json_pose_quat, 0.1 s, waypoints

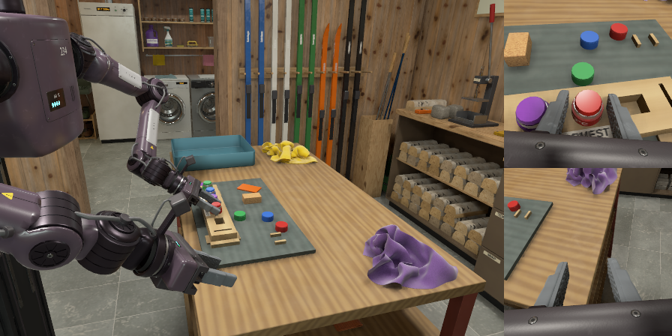R 485 -292 1033, 71 42 -57, 50 -86 -1, 45. L 458 164 921, 83 -1 -56, -2 -100 -1, 45. Base. Camera 505 -786 1414, 6 93 -36, 100 -6 1
{"right": {"position": [0.485, -0.292, 1.033], "rotation": [0.123, -0.856, -0.230, -0.446], "gripper": 0.045}, "left": {"position": [0.458, 0.164, 0.921], "rotation": [0.000, 0.882, -0.011, 0.470], "gripper": 0.045}, "base": [0.000, 0.000, 0.000]}

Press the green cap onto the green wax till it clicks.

{"left": {"position": [0.452, 0.164, 0.934], "rotation": [0.003, 0.884, -0.009, 0.468]}}
